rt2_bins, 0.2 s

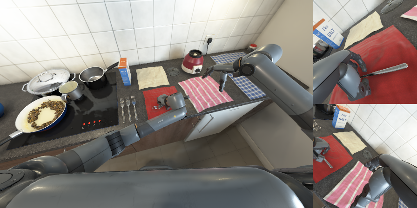R 535 -321 1119, -1 1 -100, 90 43 0, 96, tips 17 -13 122, 29 106 123, 6 107 125, -18 107 121. L 536 -73 905, 1 0 -100, -86 -51 -1, 7, tips 17 -30 108, 25 -63 109, 6 -44 74, -13 -40 66. Base. Head -2 55. Camera 122 -3 1520, 57 -2 -82, -3 -100 0

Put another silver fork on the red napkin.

0 128 128 128 128 128 128 0 128 128 128 128 128 128 128 128 128 128 128 128 128 128 128 128 128 128 235 128 128 128 128 128 128 128 128 128 128 128 128 128 128 128 128 128
